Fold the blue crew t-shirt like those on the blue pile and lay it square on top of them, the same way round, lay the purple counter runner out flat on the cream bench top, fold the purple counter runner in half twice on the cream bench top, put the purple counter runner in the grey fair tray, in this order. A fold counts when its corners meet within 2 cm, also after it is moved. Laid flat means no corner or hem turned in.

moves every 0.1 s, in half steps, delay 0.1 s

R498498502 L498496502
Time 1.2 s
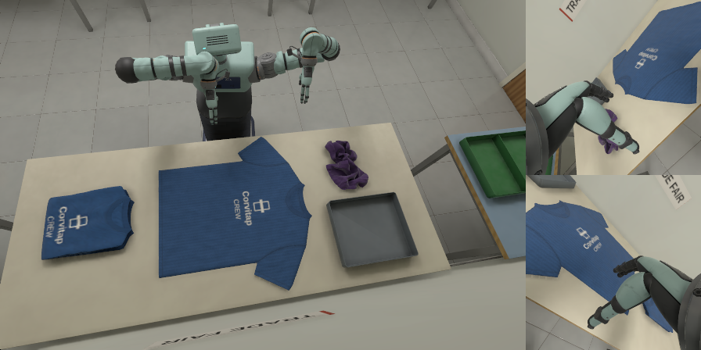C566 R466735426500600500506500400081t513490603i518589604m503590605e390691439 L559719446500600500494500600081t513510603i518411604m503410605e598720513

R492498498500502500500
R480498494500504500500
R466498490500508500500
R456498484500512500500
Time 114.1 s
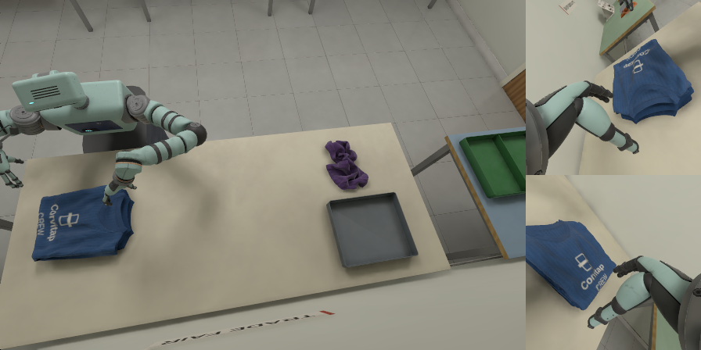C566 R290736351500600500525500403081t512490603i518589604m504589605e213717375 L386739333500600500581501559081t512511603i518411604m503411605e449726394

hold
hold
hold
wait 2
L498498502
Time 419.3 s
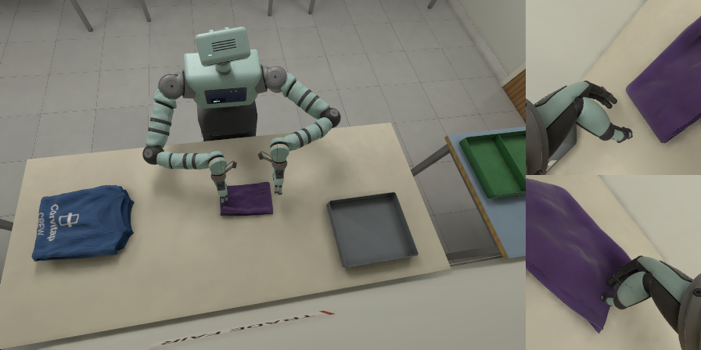C566 R476795352500600500515500401016t513526604i517555605m504554605e399761388 L535777359500600500485500599051t513493605i518429606m503428605e593735426

R500484502
R500478502t500495500i500504500m500505500
R500476502
R500476500t500497500m500503500
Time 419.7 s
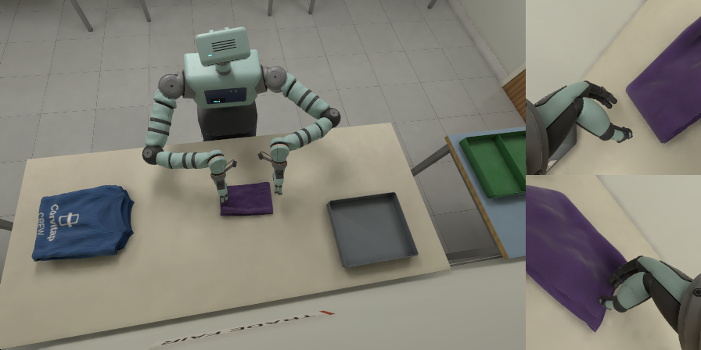C566 R476792352500600500515500401027t513520604i517559605m504559605e399759387 L535777359500600500485500599051t513493605i518429606m503428605e593735426

R498478498t500496500i500503500m500503500
R500478496t500496500i500504500m500504500
R500478496500498500500
R502478494500496500500t500495500i500505500m500505500
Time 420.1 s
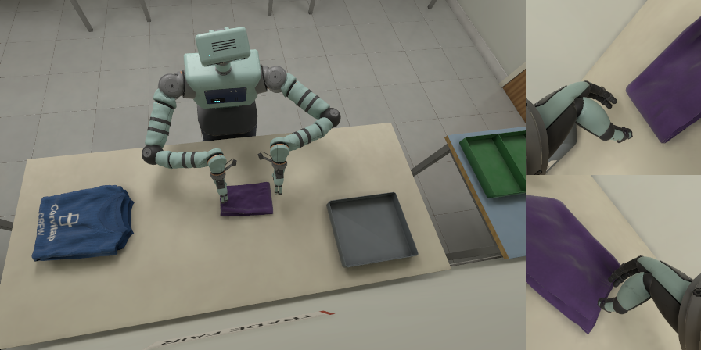C566 R476787351500600500516500401035t513516604i517563605m504563605e399757386 L535777359500600500485500599051t513493605i518429606m503428605e593735426

R502478492t500497500i500503500m500503500
R502480492500498500500t500494500i500506500m500506500
R502482492500498500500t500497500i500502500m500502500
R502484490500496500500t500493500i500506500m500506500
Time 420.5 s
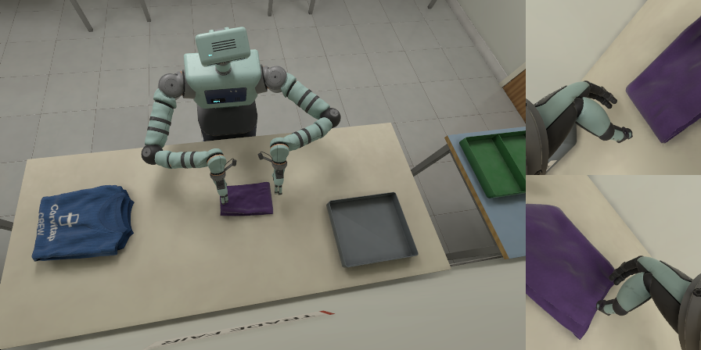C566 R477783349500600500518500402045t513511604i517568605m504568605e400754385 L535777359500600500485500599051t513493605i518429606m503428605e593735426

R502486488500496500500t500498500i500502500m500502500
R502490484500496500500t500493500i500506500m500507500
R502494484500496500500t500498500i500501500m500502500
R504498482502496500500t500494500i500506500m500506500
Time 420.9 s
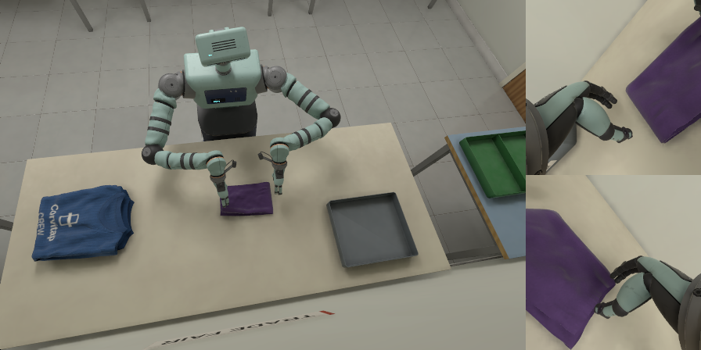C566 R478782345500600501521501402055t513505604i517573605m504574605e401753384 L535777359500600500485500599051t513493605i518429606m503428605e593735426

R504498482502494500500t500498500i500502500m500501500
R504500484502494500500t500494500i500507500m500506500
R502502486500496500500t500498500i500501500m500501500
R502502490500498500500t500494500i500506500m500506500
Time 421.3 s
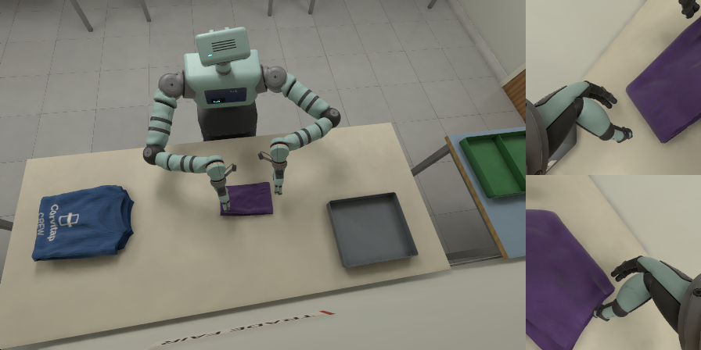C566 R479782341499600503524503403064t513501604i518578605m504578605e403753384 L535777359500600500485500599051t513493605i518429606m503428605e593735426

R500504494t500495500m500505500
R500504498
R498504502
hold
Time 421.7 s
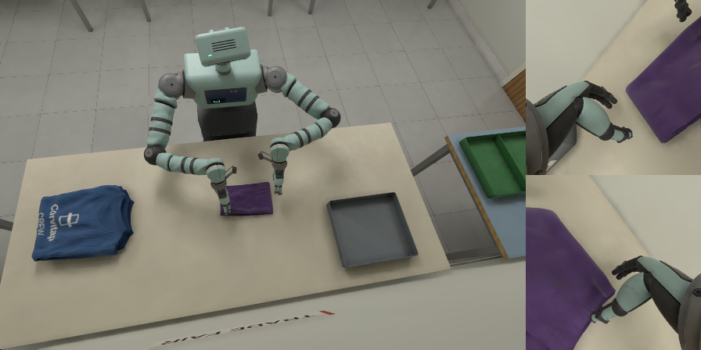C566 R479784340499600503525503403074t512496604i518583605m504583605e403754384 L535777359500600500485500599051t513493605i518429606m503428605e593735426

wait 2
R500498502
R498500500500502500500
R498504500500504500500
R498506502500504500500
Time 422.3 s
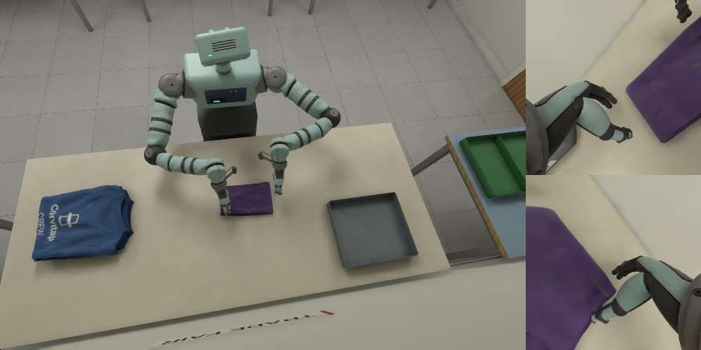C566 R479785340499600503524503403074t512496604i518583605m504583605e404754384 L535777359500600500485500599051t513493605i518429606m503428605e593735426

R496506502500506500500
R496506500500508500500
R496508500500508500500
R496508500500508500500
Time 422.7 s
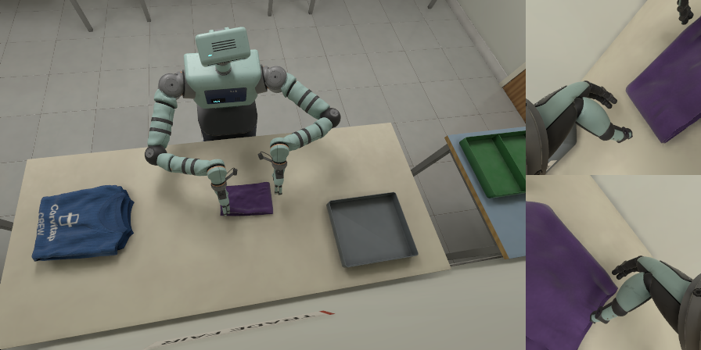C566 R479787339499600503519503402074t512496604i518583605m504583605e404755385 L535777359500600500485500599051t513493605i518429606m503428605e593735426

R496508500500508500500
R496508500500506500500
R496510502500506500500
R498512504500506500500
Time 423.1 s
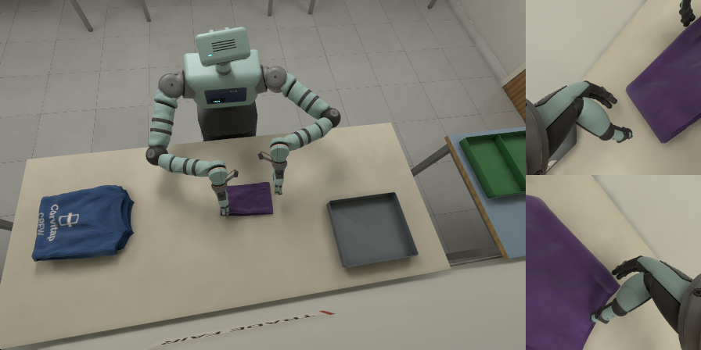C566 R478790339500600503514503401074t512496604i518583605m504583605e404757385 L535777359500600500485500599051t513493605i518429606m503428605e593735426

R498514506
R498516508
R498516508
R498512506
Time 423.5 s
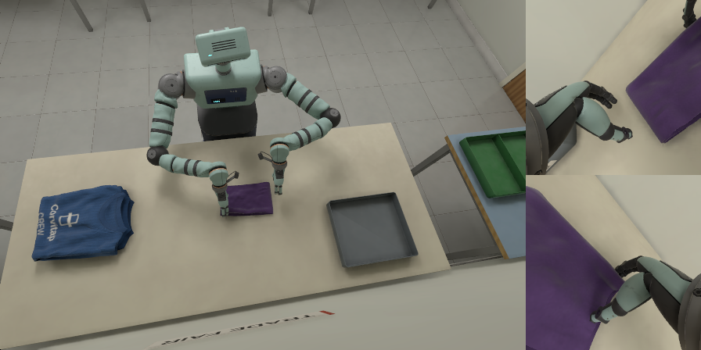C566 R478793340499600503512503401074t512496604i518583605m504583605e404758386 L535777359500600500485500599051t513493605i518429606m503428605e593735426

R498508504
R498506504
hold
hold
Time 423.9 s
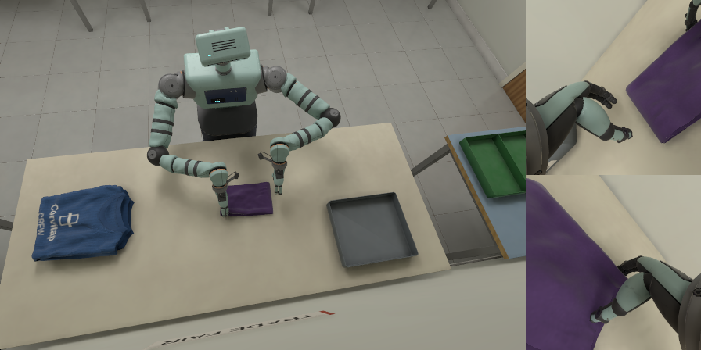C566 R478796340500600503512503401075t512496604i518583605m504583605e404760386 L535777359500600500485500599051t513493605i518429606m503428605e593735426

hold
hold
R498500502498500500500t500498500i500502500m500501500
hold
R498500504t501498500m500502501
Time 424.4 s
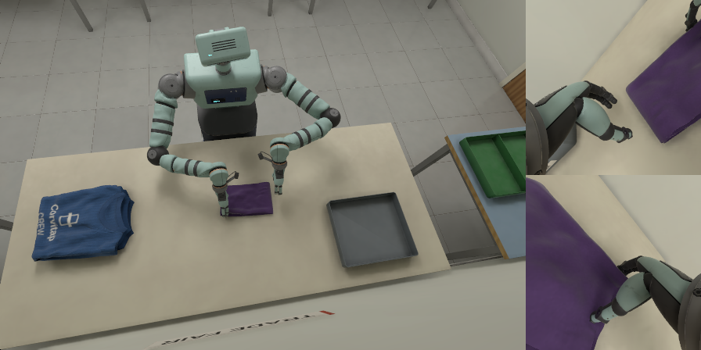C566 R478796340499600502512502401077t512495604i518584605m504584605e404760387 L535777359500600500485500599051t513493605i518429606m503428605e593735426

Rt501498500i500501500
R498500506t501497499i500501500m500503501
Ri500501500
R498500504t500497499i500502500m499504500
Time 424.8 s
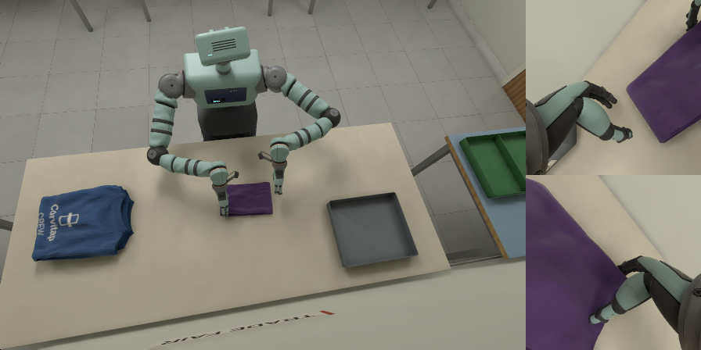C566 R478796341500600502512502401080t513493604i518586605m504586606e404760387 L535777359500600500485500599051t513493605i518429606m503428605e593735426

R498500504t500497499
R498500504
R498500504t500497499i500501500m500503500
R496500504t500499499
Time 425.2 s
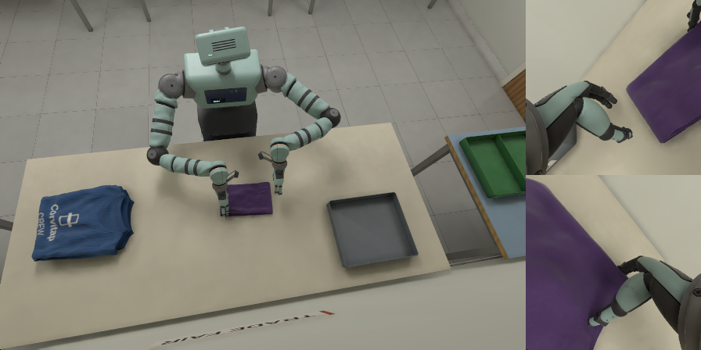C566 R478796342500600502512502401081t513490603i518588605m503589605e404760387 L535777359500600500485500599051t513493605i518429606m503428605e593736426

R496500504t500499499m500503500
R498500504t499500500
Rt500500501
R498500502t500500501
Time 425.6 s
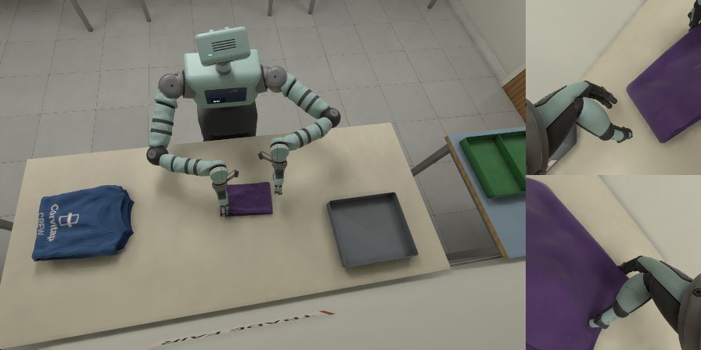C566 R477796342500600502512502401081t513489603i518588605m503591605e403760387 L535777359500600500485500599051t513493605i518429606m503428605e593736426

hold
Ri500502499
hold
Rm500499500
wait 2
R498494504494500498500t499500500
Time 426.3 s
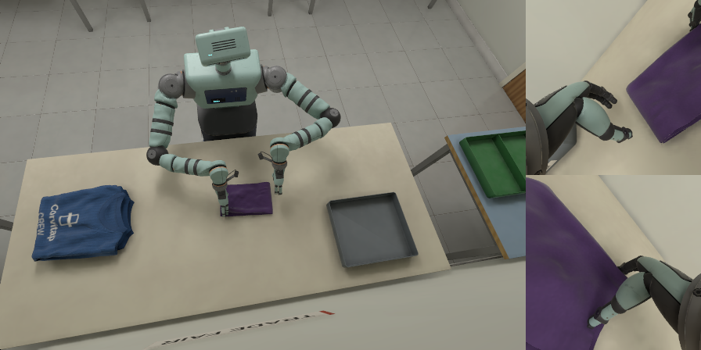C566 R477796342500600502512502401081t513489603i518587605m503591605e403760387 L535777359500600500485500599051t513493605i518429606m503428605e593736426

R498490506484500498500i500504499
R498486506478500498500i500503499m500499500
R498486508474500496500
R498486510470500496500m500499500
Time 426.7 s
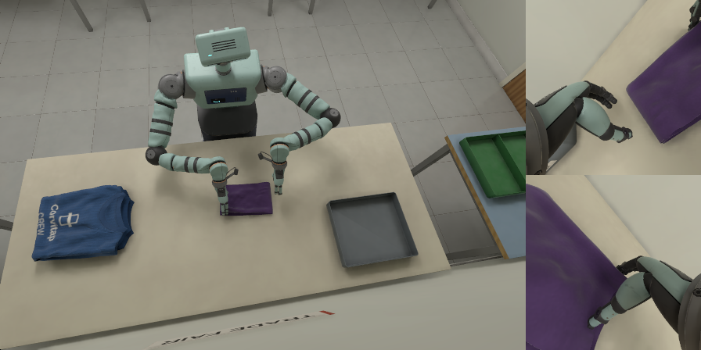C566 R477794343502599486511486402081t513489603i518589604m503590605e401762388 L535777359500600500485500599051t513493605i518429606m503428605e593735426

R498486510468500498500t500503501i500497501m500497500
R498488512470500498500t500508502i500492502
R498490514474500496500t500514503i500488503m500495501
R498494514480500496500t500503500i500497500m500496500
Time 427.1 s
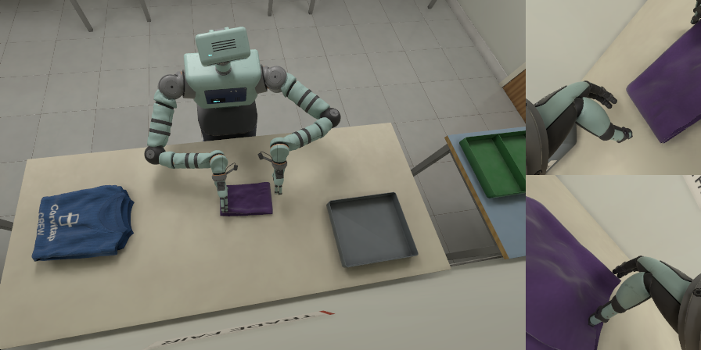C566 R477791344504594465511465407075t513496605i518582606m503586605e398766391 L535777359500600500485500599051t513493605i518429606m503428605e593735426

R498496512484500498500t500503501i500499500m500498500
R498500512490500500500t500511501i500495500m500496500
R498502512494500500500t501521500i500488501m500493500
R498502508498500500500t501519500i500488501
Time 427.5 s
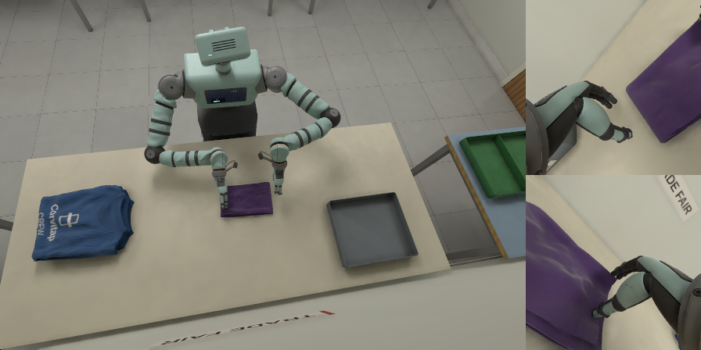C566 R477791346505590458511457410063t512504606i518577607m503582605e398768392 L535777359500600500485500599051t513493605i518429606m503428605e593735426

R498502502504500500500t500489498i500505499m500499500
R498500498510500502500t500489499i500505499m500496500
R500500496516500502500t500493498i500500498m500493500
R500502496520500502500t500493498i500501499m500499500
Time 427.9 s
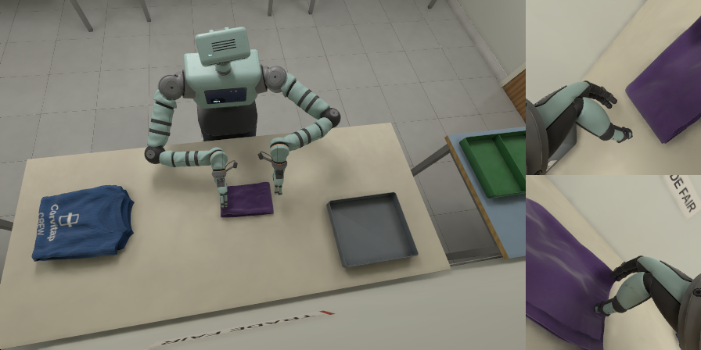C566 R477792346504593464511463408054t513508605i518574606m503575605e398768392 L535777359500600500485500599051t513493605i518429606m503428605e593735426

R500502496522500502500t500488499i500506500m500505500e506484488
R500502496522500502500t500487499i500507500
R500504494522500502500t500491499i500501500m500501500
R500506494522500502500t500490499i500502500m500503500
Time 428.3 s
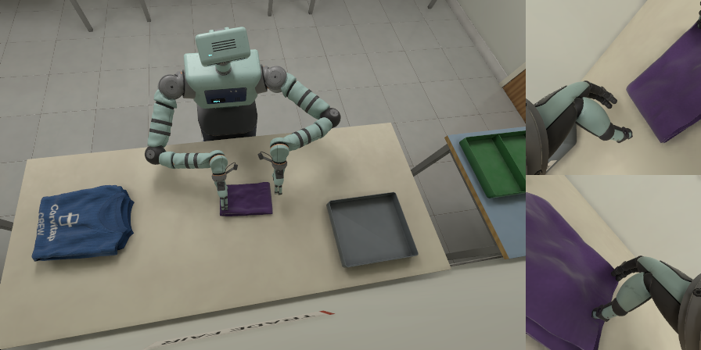C566 R477793345502598480511480403068t513498604i518579606m503579605e400765390 L535777359500600500485500599051t513493605i518429606m503428605e593736426

R500506496522500502500t500492499
R500506496520500502500
R500504498516500502500
R498502500512500502500t500505501i500499500m500499500
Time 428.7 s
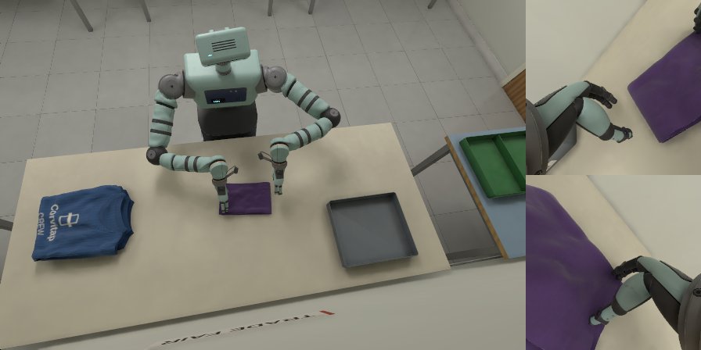C566 R477795344500600495512495401077t512492604i518581606m503581606e402763388 L535777359500600500485500599051t513493605i518429606m503428605e593736426

R498500500510500500500t501512503i500495501m500497500
R498500500t501518503i500492501m500495500
hold
R498502502
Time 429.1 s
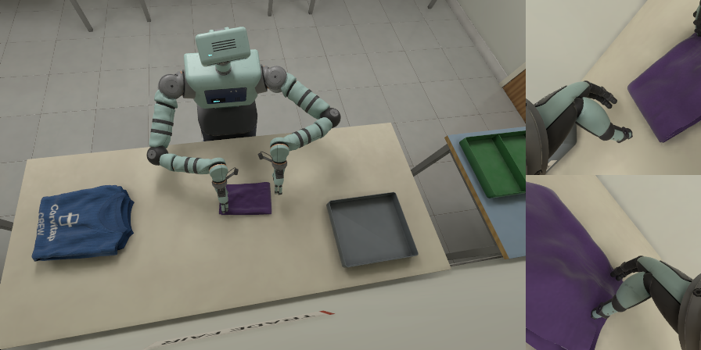C566 R477795344500600500512500401060t513504606i518575607m503578605e403763388 L535777359500600500485500599051t513493605i518429606m503428605e593735426

Rt500506500i500498500
Rt500502500i500501500m500499500
Rt500499499i500502499
Rt500498499i500503499m500501500
Rt500497499i500504499
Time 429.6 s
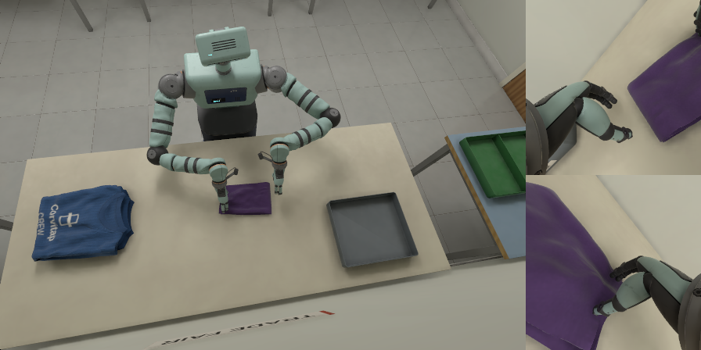C566 R477795344500600500512500401059t513504606i518575606m503577605e403763388 L535777359500600500485500599051t513493605i518429606m503428605e593736426

Rt500494499i500505499m500504500
Rt500493499i500506499m500505500
Rt500493499m500505500
Rt500495499m500505500
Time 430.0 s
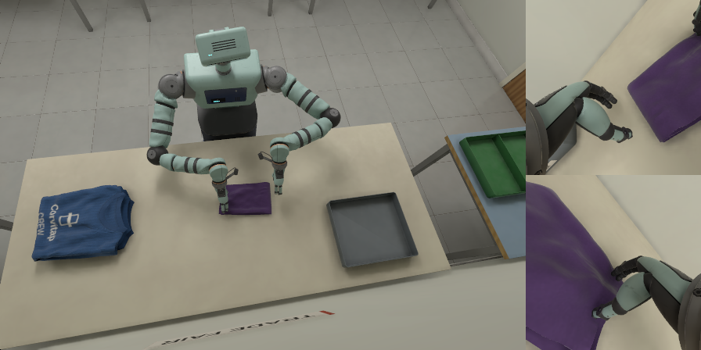C566 R477795344500600500512500401069t513499605i518581605m503580605e403763388 L535777359500600500485500599051t513493605i518429606m503428605e593736426

Rt500496499i500501500
Rt500497500
Rt500497500i500501501m500504501
hold
